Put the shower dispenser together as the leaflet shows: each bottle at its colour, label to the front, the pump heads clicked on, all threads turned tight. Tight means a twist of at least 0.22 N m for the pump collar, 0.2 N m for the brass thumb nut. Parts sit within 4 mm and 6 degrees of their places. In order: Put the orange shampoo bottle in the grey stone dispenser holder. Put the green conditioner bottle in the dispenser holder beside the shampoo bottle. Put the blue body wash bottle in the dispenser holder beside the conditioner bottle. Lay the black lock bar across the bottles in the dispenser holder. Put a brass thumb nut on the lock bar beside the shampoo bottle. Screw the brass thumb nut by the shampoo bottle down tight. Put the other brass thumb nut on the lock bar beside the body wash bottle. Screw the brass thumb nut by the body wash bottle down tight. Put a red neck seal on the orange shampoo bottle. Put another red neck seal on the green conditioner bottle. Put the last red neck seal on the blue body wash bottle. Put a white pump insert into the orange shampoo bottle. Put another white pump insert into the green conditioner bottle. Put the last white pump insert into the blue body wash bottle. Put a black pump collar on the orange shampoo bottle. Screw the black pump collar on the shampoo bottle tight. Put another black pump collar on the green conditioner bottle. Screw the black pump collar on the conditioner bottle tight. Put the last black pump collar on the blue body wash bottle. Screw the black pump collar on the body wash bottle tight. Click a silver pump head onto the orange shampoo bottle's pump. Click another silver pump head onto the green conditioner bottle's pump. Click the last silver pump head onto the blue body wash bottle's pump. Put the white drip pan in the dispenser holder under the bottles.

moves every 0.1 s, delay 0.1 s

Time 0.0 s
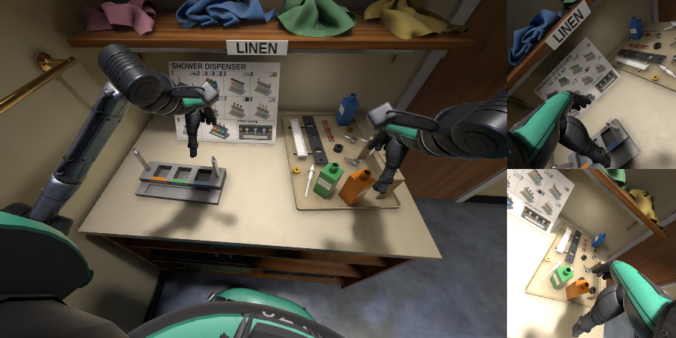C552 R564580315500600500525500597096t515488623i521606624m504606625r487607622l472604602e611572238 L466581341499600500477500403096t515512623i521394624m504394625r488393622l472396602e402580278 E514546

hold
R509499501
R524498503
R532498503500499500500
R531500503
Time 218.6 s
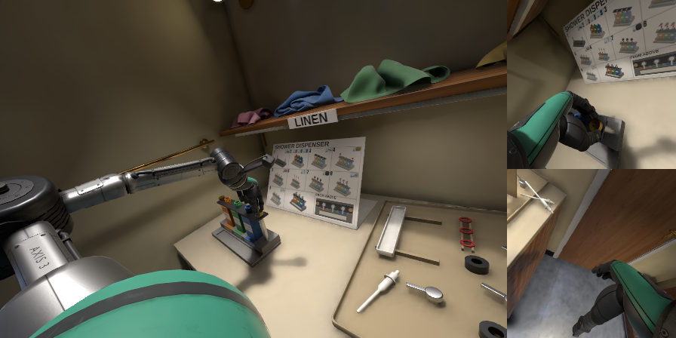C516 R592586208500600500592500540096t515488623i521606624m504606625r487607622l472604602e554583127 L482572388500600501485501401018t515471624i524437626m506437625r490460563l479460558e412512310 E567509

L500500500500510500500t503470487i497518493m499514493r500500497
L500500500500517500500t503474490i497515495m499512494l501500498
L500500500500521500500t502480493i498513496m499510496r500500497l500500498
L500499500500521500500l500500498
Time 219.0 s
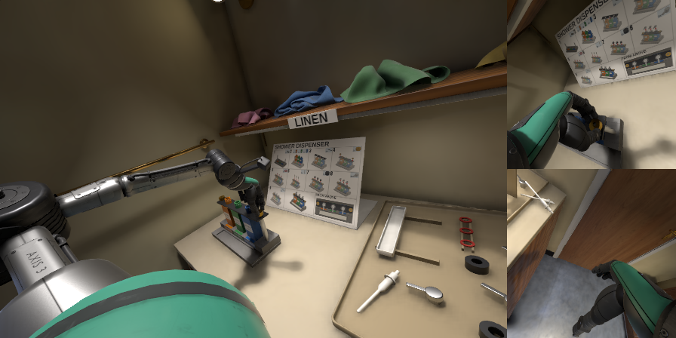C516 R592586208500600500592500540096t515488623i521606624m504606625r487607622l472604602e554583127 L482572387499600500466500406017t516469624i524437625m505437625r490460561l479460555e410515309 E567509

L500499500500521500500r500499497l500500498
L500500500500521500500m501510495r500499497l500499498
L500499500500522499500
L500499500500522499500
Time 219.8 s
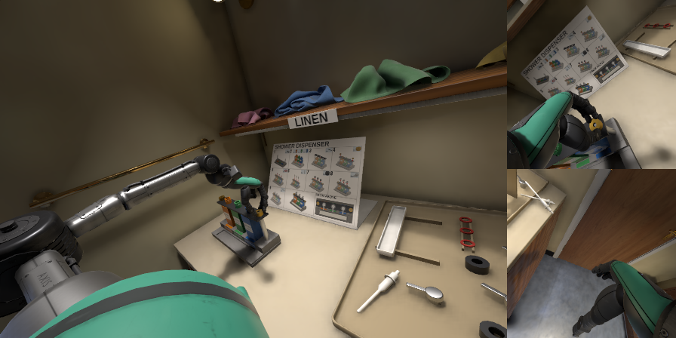C516 R592586208500600500592500540096t515488623i521606624m504606625r487607622l472604602e554583127 L482573388500600500417500444017t516470624i525438625m506438625r490458557l478458551e406528312 E567509

L500498500500521500500t502473489i496515494m499513494
L500498500501521500500t502470487i496517493m499514493
L500499500500521500500t502470487m500514493
L500499500500521500500
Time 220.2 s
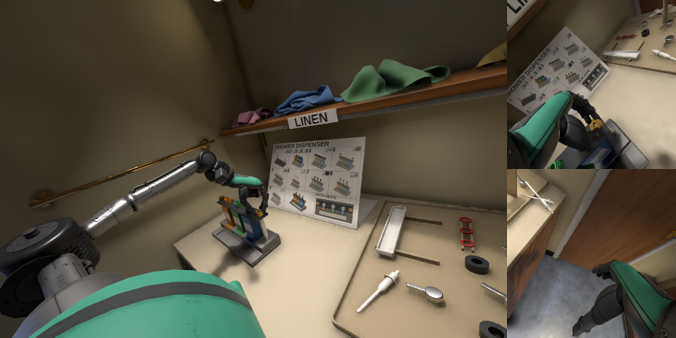C516 R592586208500600500592500540096t515488623i521606624m504606625r487607622l472604602e554583127 L482572388500600501406500467009t516464622i523442624m505439624r490457556l478458551e408533316 E567509

L500501500500521500500t503474488i498515494m501515493
L499501500500521500500
L499501499500521500500
L499501499500522500500
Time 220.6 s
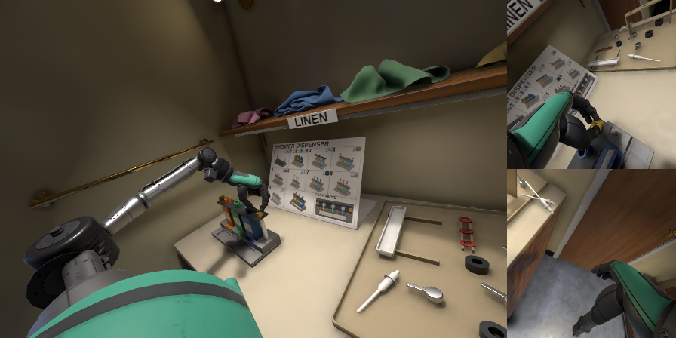C516 R592586208500600500592500540096t515488623i521606624m504606625r487607622l472604602e554583127 L482572388500600501400500495008t517464622i525442624m507439625r490457556l478458551e412536321 E567509

L499501498500522501500
L499501498500520501500
L499499500500495500500
hold
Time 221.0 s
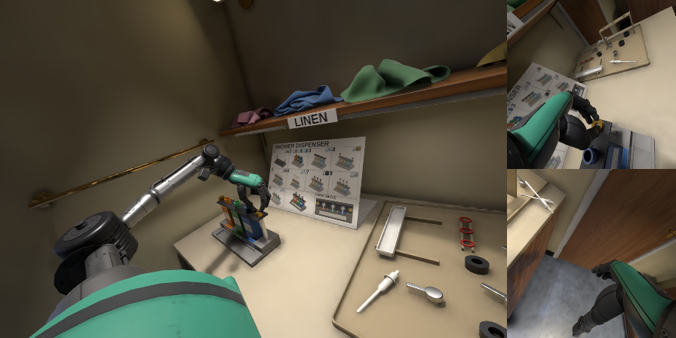C516 R592586208500600500592500540096t515488623i521606624m504606625r487607622l472604602e554583127 L482572388500600500401500513008t518465623i525443624m507440625r490457556l478458551e415537325 E567509

hold
hold
hold
Lt502475489i496513495m498514493
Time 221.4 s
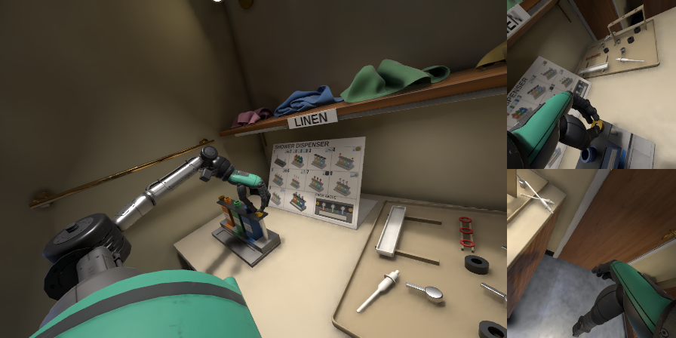C516 R592586208500600500592500540096t515488623i521606624m504606625r487607622l472604602e554583127 L482572388501600501400500506008t517464623i525443624m507440625r490457556l478458551e414537324 E567509

Lt500485495i497505498m499507496r500501502l501501502
L499499500t499503500i498493500m499496499r500501503l501502505
Lt499513502i499487501m500489500r500501506l501503506
L500499500t498516502i500486501m500489501r500501505l500501506
hold
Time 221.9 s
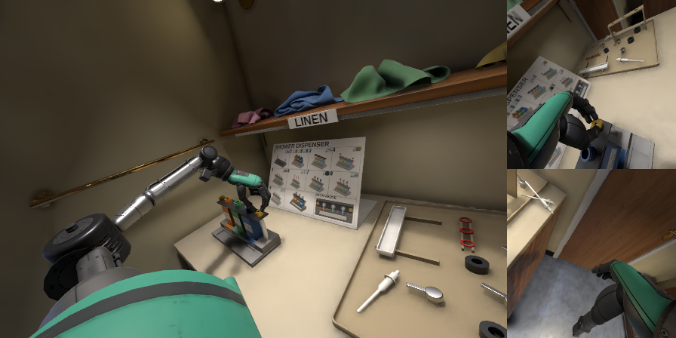C516 R592586208500600500592500540096t515488623i521606624m504606625r487607622l472604602e554583127 L482572388501600501400500506022t516471624i524434625m506433625r490459561l479461556e414537324 E567509

Lt500504500i500497500m500498500r500500502l500500502
Lr500500502l500500501
Li500501500
Lr500500502
hold
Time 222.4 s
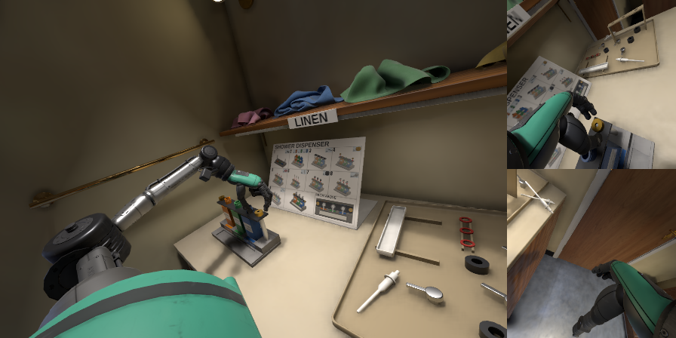C516 R592586208500600500592500540096t515488623i521606624m504606625r487607622l472604602e554583127 L482572388500600501400500506034t515478624i524429625m506429625r490460566l478461559e414537324 E567509

Lr500501501
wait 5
L500502500
L500504499t500498500i500502500m500502500
L500504499t500496500i500504500m500504500
L500503500t500496500i500504500m500504500
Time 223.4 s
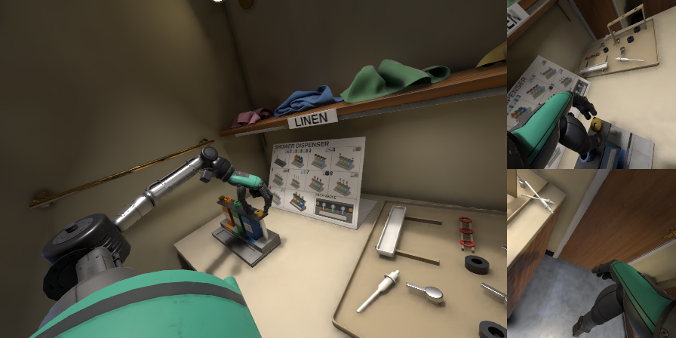C516 R592586208500600500592500540096t515488623i521606624m504606625r487607622l472604602e554583127 L482573388500600501400500506029t515475624i524431625m506431625r490460566l478461559e413537323 E567509

Lt500496500i500505500m500504500
Lt500496500i500505500m500504500
Li500505500m500504500
Lt500501500i500501500m500501500
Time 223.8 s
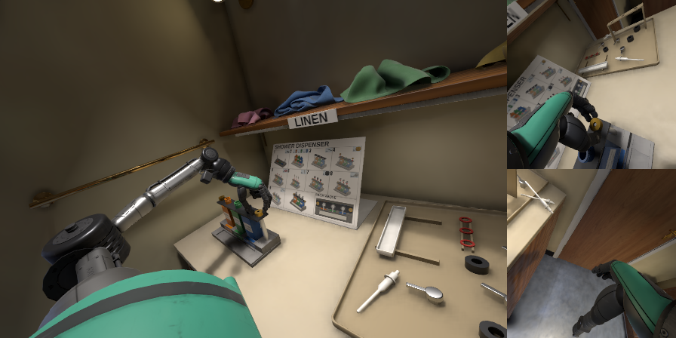C516 R592586208500600500592500540096t515488623i521606624m504606625r487607622l472604602e554583127 L482573388500600501400500506022t515473624i524435626m506436625r490460566l478461559e413537323 E567509

Lt500495499i499502499m500501499
L500499500500499500500t500497500i499501500
L500498499500497500500t500499500i501500500m500499500
L500498499500486500500t500501500i501499500m500498501
L500499500499467500500t500502500i500498500m500497501
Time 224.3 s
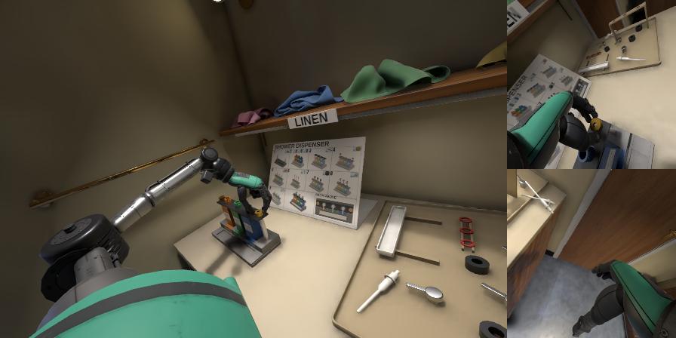C516 R592586208500600500592500540096t515488623i521606624m504606625r487607622l472604602e554583127 L482573388500600501400500493023t515473625i525435625m506435625r490460566l478461559e412536322 E567509

L500500500499453500500t500503500i500497500m500497500
L500500499500448499500t501503500i500497500m500497500
L500500499500448499500t501504500i500496500m500496500
L500500499500449500500t500502500i500496500e502458480
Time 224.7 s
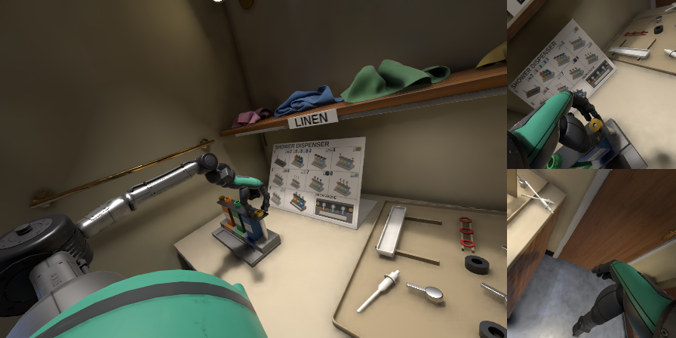C516 R592586208500600500592500540096t515488623i521606624m504606625r487607622l472604602e554583127 L482573388500600500424500436030t515477625i524431626m506431625r490460566l478461559e407525311 E567509

L501500499499451500500t500493500i499506500m500504500
L501501499500452500500t500493500i499506500m500505500e513472500
L500501500500456500500t500494500i500506500e512485508
L500501501501474499500t500498500m500501500
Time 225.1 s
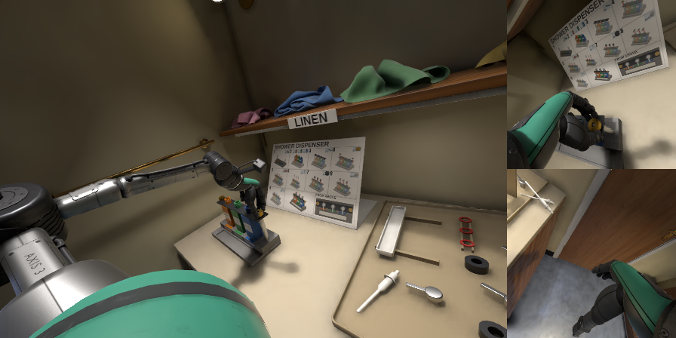C516 R592587208500600500592500540096t515488623i521606624m504606625r487607622l472604602e554583127 L482573388500600501484501401022t515472625i524436626m506434625r490460566l478461559e411513310 E567509

Lt500493498i500504499m500503499r500499499l501500499
L500501501500501500500t501486496i499506498m500506498r500500497l501500497
Lt501482494i498507497m500507497
Lr500500497l501500497
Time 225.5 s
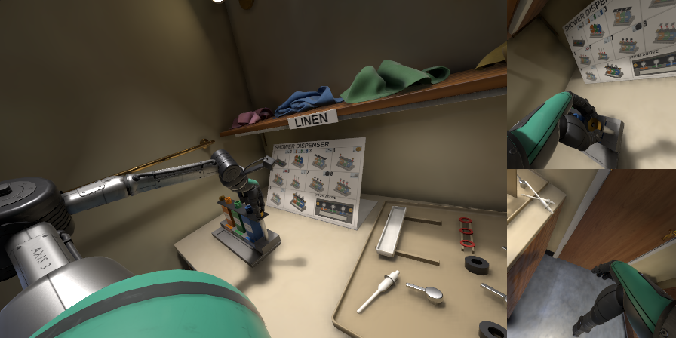C516 R592587208500600500592500540096t515488623i521606624m504606625r487607622l472604602e554583127 L482574388501600501485501401018t515471624i524438625m506436625r491460563l479461557e412513310 E567509

Li499507498m499507497r500500497l501500498
Ll500500498
L499500501500505500500t503473490i499512496m499512495r499500497l500500498
L499500501500513500500t504467486i498515495m500515494l500500498
L500500501500519500500t504466486r500499497l500499498
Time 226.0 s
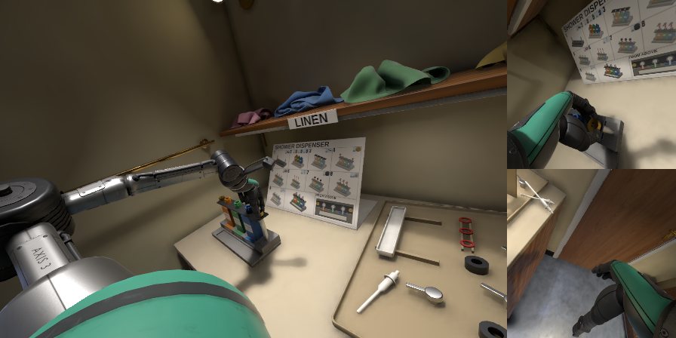C516 R592587208500600500592500540096t515488623i521606624m504606625r487607622l472604602e554583127 L482574388501600501481501402017t516470624i524439625m505437624r490460560l479461554e411514310 E567509

L500499501500521500500r500499498
L500499501500521500500t501466485l500499499
L501499501501522500500t499467485i497515494r500499499l500499499
L501499500501519499500
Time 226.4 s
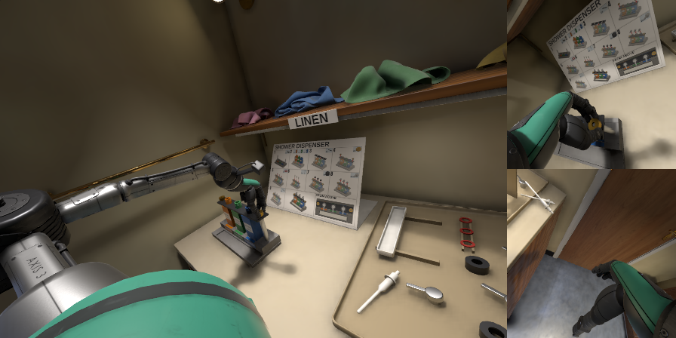C516 R592587208500600500592500540096t515488623i521606624m504606625r487607622l472604602e554583127 L482574388500600500454500411015t521469624i524439625m506438624r490459557l479460552e408518309 E567509

L501499500500513499500
L500500500500498500500t493468485r499499499l500499499
hold
hold
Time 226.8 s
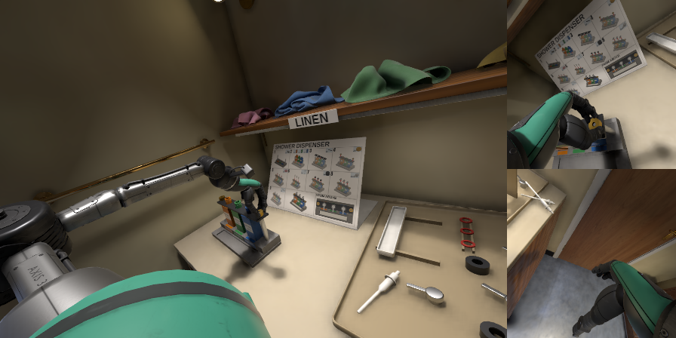C516 R592587208500600500592500540096t515488623i521606624m504606625r487607622l472604602e555583127 L482574388500600501447501415015t522469624i524438625m506439624r490458556l478458551e408519308 E567509

Lt492468485m500512494r500499499
hold
L501500500500501500500
L501500500500506500500t490468485
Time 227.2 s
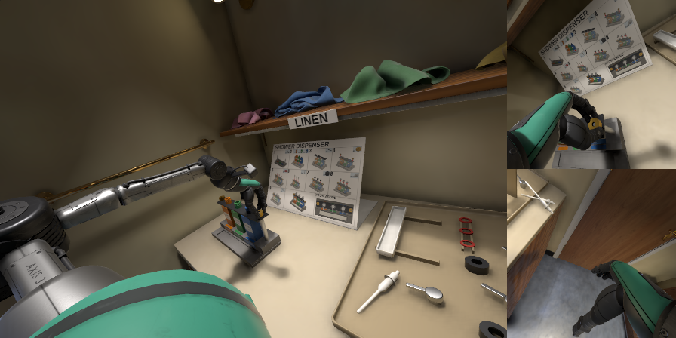C516 R592587208500600500592500540096t515488623i521606624m504606625r487607622l472604602e554583127 L482574388500600501448501415015t522469624i524438625m506439624r490457556l478458551e407519308 E567509

L501499500500512500500
L501499500500516500500
L501499500500515500500
L501499500500510500500t489468485
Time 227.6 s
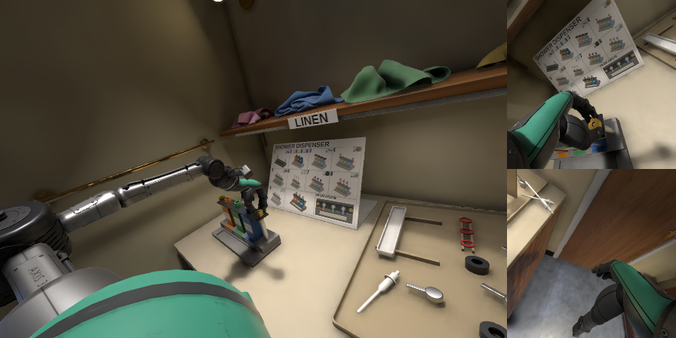C516 R592587208500600500592500540096t515488623i521606624m504606625r487607622l472604602e554583127 L482574388500600501434501425015t521469624i524438625m506439624r490457556l478458551e407523309 E567509

hold
Lt487468485m500511495
hold
hold
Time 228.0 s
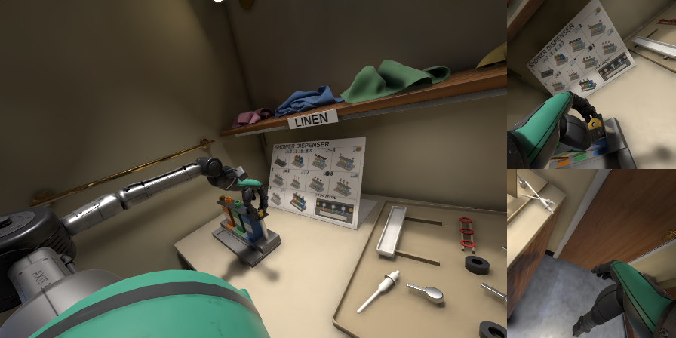C516 R592587208500600500592500540096t515488623i521606624m504606625r487607622l472604602e554583127 L482574388500600501432501427015t521469624i524438625m506438624r490457556l478458551e406524310 E567509

Lt493483494i499508497m500506497
L500499501t501500500i500500501m500501500
Lt500501500i500499500m500499500
Lt500501500i500498500m500498500
Lt499501500i500498500m500497500
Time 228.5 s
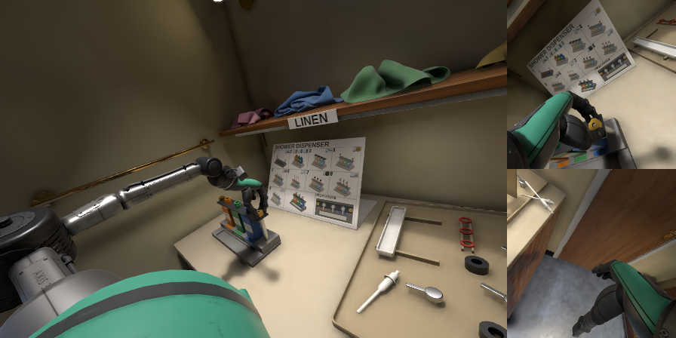C516 R592587208500600500592500540096t515488623i521606624m504606625r487607622l472604602e554583127 L482574388500600501431501427019t522472624i524437626m506437625r490457556l478458551e406524310 E567509

Lt499502500i500497500m500497500
Lt496506500i500494500m500494501r500501504l500501503
Lt493507500
Lt494504500i500496500m500496501r500502507l501502506
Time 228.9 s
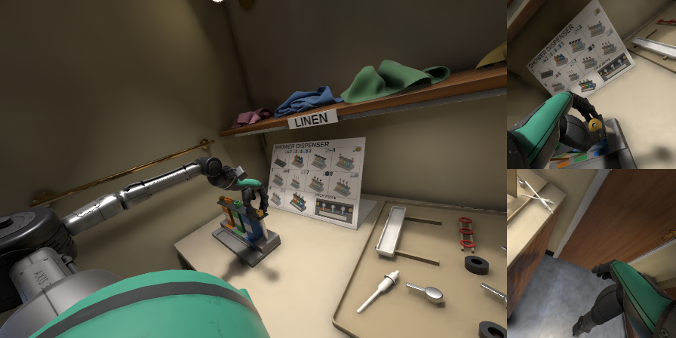C516 R592587208500600500592500540096t515488623i521606624m504606625r487607622l472604602e554583127 L482574388500600501431501428030t519477625i524431625m506431625r490458559l478459553e406524310 E567509

Lt497501500m500498500r500501504l500501503
Lt499499500l500500503
Lr500500502l500500502
Lr500500502
Lr500500502
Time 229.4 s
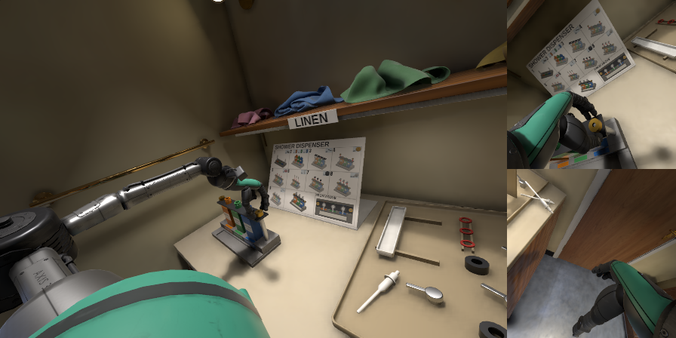C516 R592587208500600500592500540096t515488623i521606624m504606625r487607622l472604602e554583127 L482574388500600501431501428033t515477624i524430625m506429625r490460564l478460558e406524310 E567509

Lr500500502l501500501
hold
Lt500504501i499494501m500504498
Lt499514502i497483502m499517487
Lt500526501i495475501m499526467
Lt500528498i494475498m500521459l500501501
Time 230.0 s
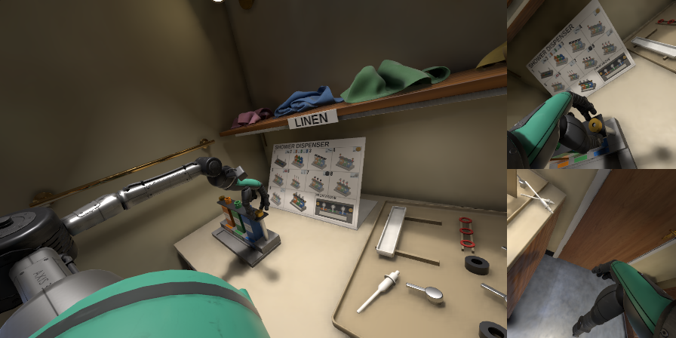C516 R592587208500600500592500540096t515488623i521606624m504606625r487607622l472604602e554583127 L482574388500600501431501428043t515487626i522417628m505439618r490460566l479460559e406524310 E567509

Lt500520496i494482496m501515464
Lt500510497
Lm501501494
L500500500m500499496
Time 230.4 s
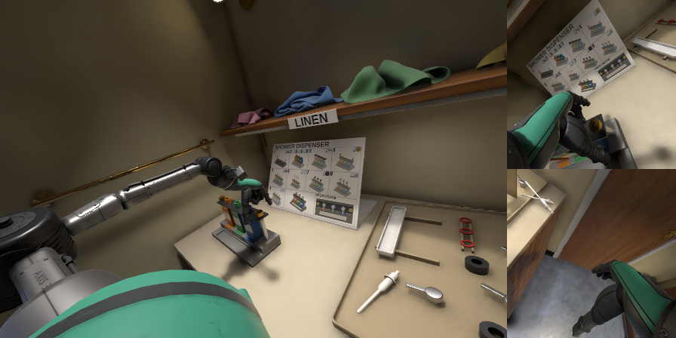C516 R592587208500600500592500540096t515488623i521606624m504606625r487607622l472604602e554583127 L482574388500600501431501428070t515511623i516395624m506457578r490460566l479461560e406524310 E567509

hold
hold
L512502495500503500500t500490501i500504501
L526505491500506500500t500484502i500510502
L542508486500510500500t500484501i500511501
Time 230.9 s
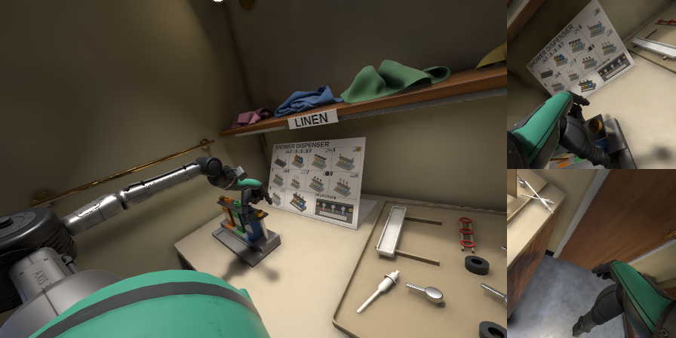C516 R592587208500600500592500540096t515488623i521606624m504606625r487607622l472604602e554583127 L487575386500600501428501430060t515503624i516400625m506456575r490460566l479461560e408524312 E567509

L551510483500513500500t500487500i500513500
L557511480500517500500t500488500i500511500
L559511479500519500500t500487500i500512500
L560511479500521500500t500489500i500512500
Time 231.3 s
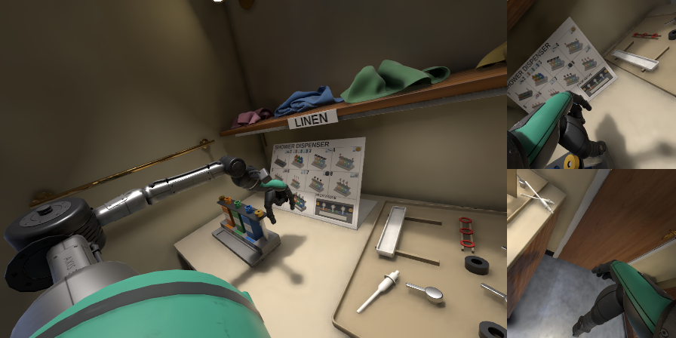C516 R592587208500600500592500540096t515488623i521606624m504606625r487607622l472604602e554583127 L509579379500600500415500448035t515486624i516415626m506456575r490460566l479461560e416527323 E567509

L560511479500523500500t500497500i499512500
L559510480500524499500t500499500i499505500
L559510480500525499500t500499500i500504500
L559510480500525499500t500497500i500502500
